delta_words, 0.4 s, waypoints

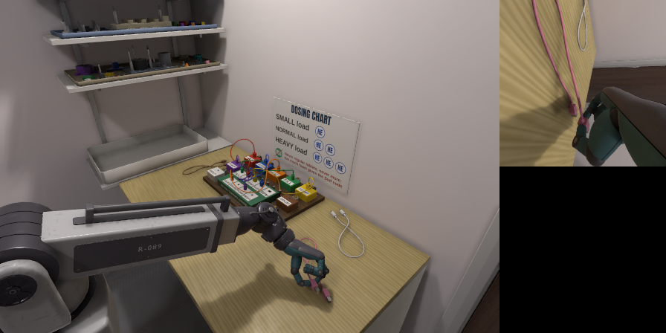R 155 650 486, 13 72 -68, 98 0 19, 0, tips 18 36 104, 19 58 104, 7 33 70, -8 29 64, -17 31 56. Base. Camera 693, -1 49 87, 100 3 0

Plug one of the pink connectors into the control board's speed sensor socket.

R left 28 up 5 away 35 tipaway 6 ccw 2 tipleft 3t505531471i507472473m500500499r500500499l501500501 B500500500
